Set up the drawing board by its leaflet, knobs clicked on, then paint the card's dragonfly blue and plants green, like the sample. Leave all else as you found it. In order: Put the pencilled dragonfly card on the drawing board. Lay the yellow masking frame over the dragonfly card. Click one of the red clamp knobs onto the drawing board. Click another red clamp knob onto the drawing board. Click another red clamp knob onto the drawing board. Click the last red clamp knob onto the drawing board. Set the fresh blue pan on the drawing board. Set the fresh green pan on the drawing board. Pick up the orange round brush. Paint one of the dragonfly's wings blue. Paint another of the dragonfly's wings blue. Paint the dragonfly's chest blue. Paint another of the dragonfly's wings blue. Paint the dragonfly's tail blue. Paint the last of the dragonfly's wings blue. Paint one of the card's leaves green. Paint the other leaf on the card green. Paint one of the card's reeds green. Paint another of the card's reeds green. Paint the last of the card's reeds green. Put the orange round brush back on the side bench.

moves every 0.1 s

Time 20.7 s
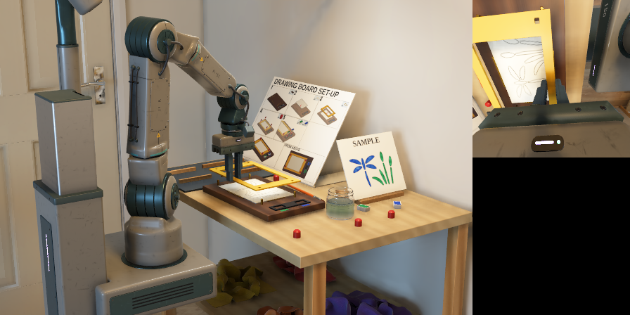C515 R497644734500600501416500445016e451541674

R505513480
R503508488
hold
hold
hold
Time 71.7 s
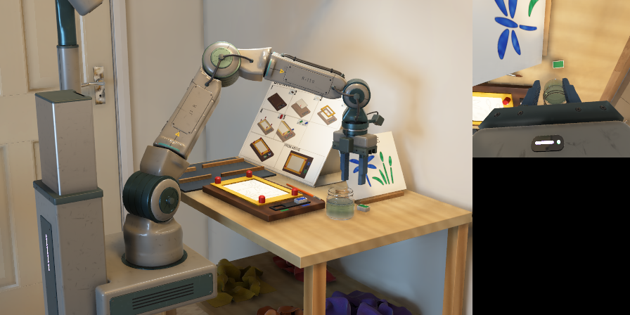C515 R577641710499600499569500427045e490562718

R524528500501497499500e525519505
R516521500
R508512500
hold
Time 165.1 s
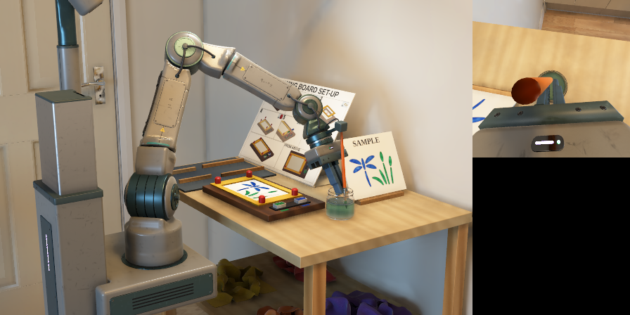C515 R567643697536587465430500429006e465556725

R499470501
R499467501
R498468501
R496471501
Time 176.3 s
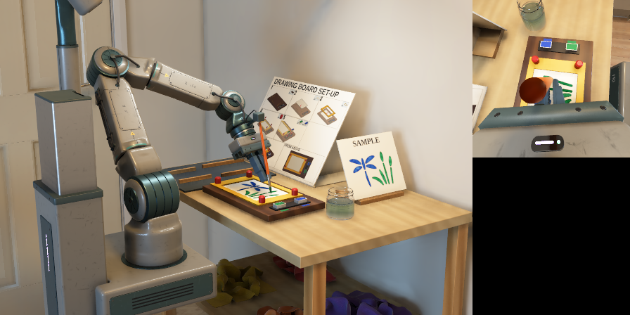C515 R520643729542581459430500428006e414566733

R511503503
R504505501
R498504499
R495501498
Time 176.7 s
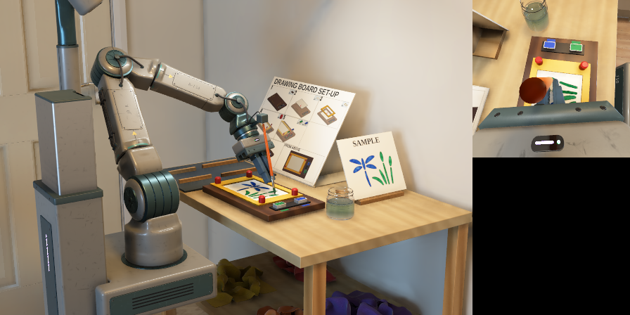C515 R522644729543581459430500428006e416567735

R493501497
R493501497
hold
R498501499
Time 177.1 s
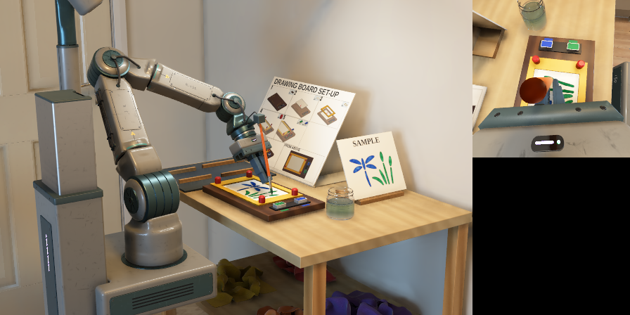C515 R520644728543581459430500428006e414567734

hold
hold
R503487496
R510473492
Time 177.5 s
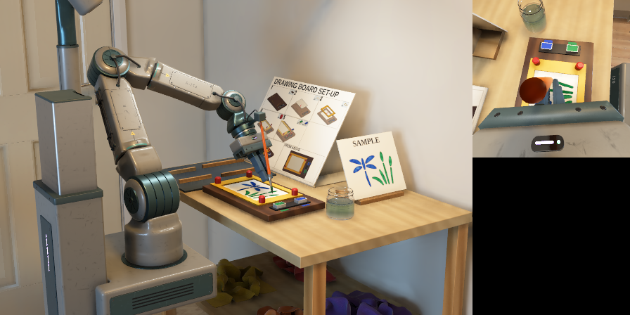C515 R521641728542581459430500428006e414566733

R522465485502500501500
R533468478502500502500e529479486
R544476471502500502500e542478487
R551483466502500502500
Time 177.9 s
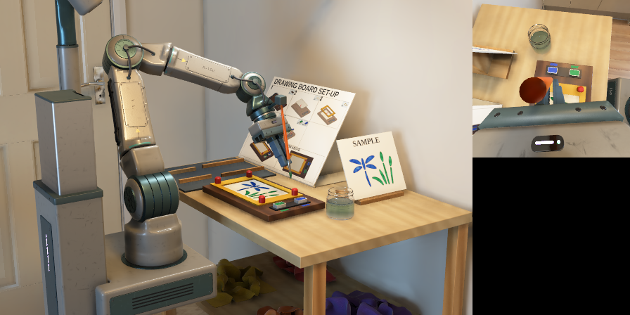C515 R533630720540583461430500428006e425558727

R554488465502500502500
R553490465503500502500
R550493467502500502500
R545495471502500502500
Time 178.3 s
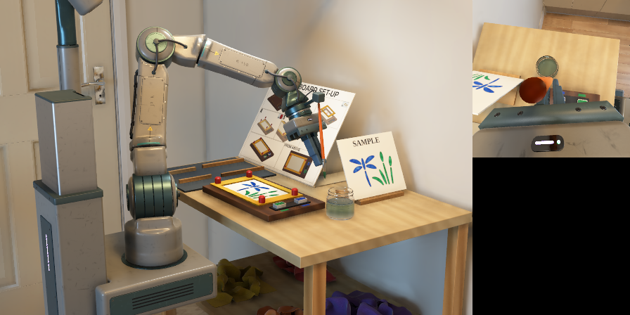C515 R556626704536586464430499429006e447552723

R537498477
R528500482
R515501490
R506501497
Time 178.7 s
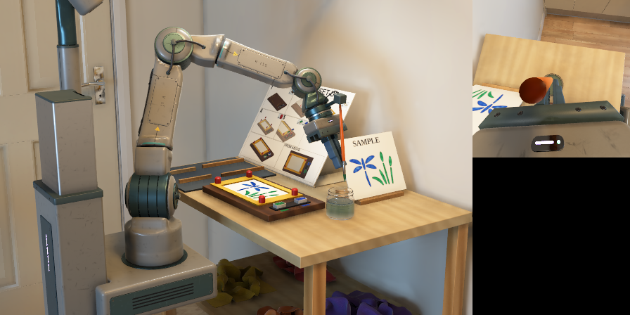C515 R566626698536587465430500429006e459552721

hold
hold
R500509500
R501518499501500500500
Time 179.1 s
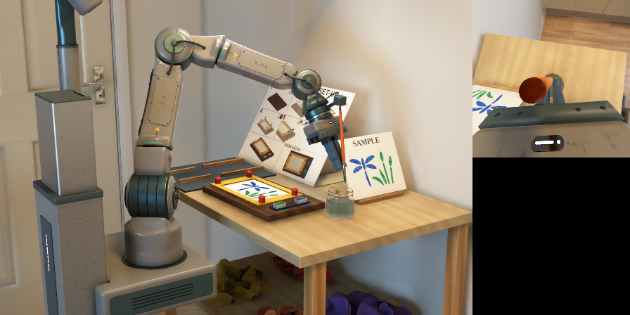C515 R566628698536586465430500428006e460553721

R502527498
R502529497
R501531498
R502528500
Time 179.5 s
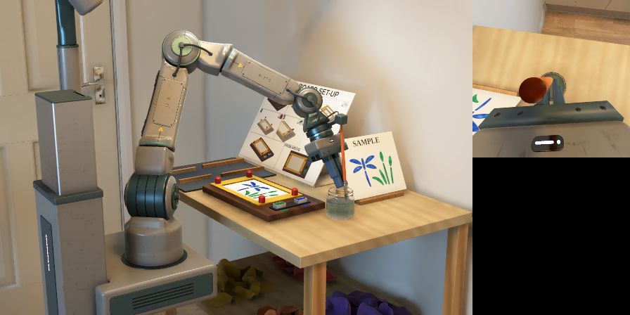C515 R567640697536587465430500429006e464555724

R504519503
R504510505
R498503498
R492501492
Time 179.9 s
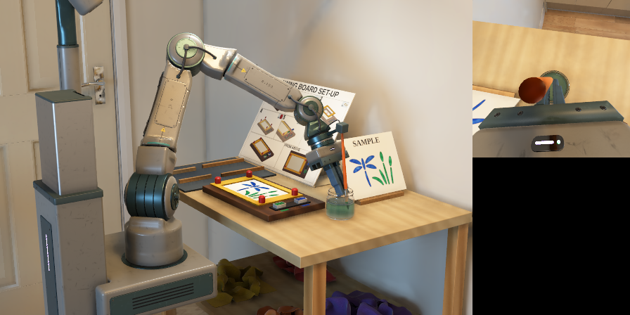C515 R567644697536587465430500428006e466557726

R497500497
R506500506
R503500503
R494499494
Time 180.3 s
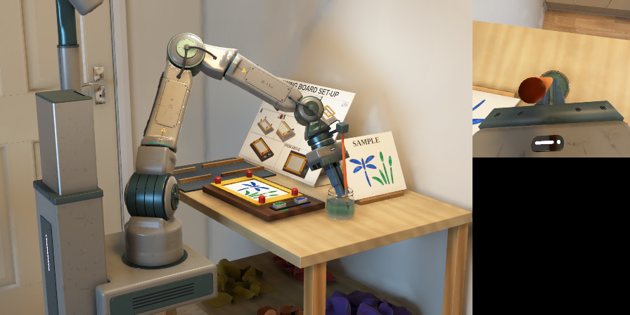C515 R567644697536587465430500428006e466557726

R497499497
R506500506
R503501503
R494500494
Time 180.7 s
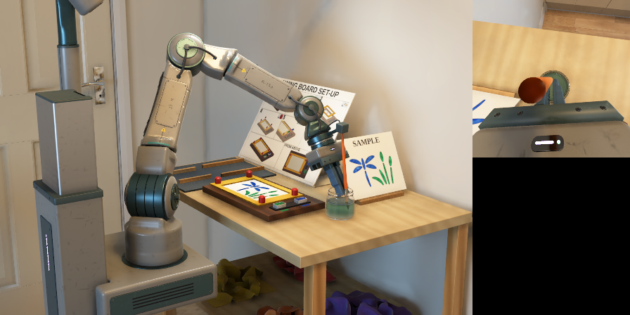C515 R567644698536587465430500429006e466557726

R497499497
R506500506
R503501503
R494500493
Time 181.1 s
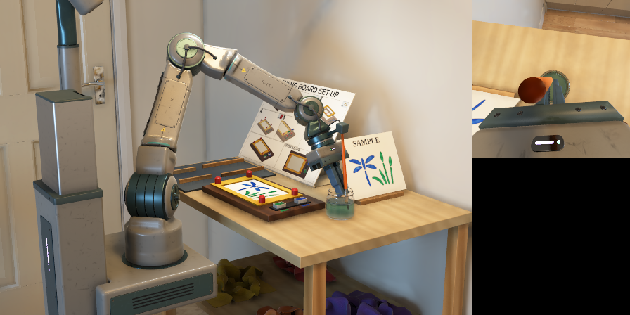C515 R567644697536587465430500428006e466557726

R497499497
R506500506
R503501503
R494500493
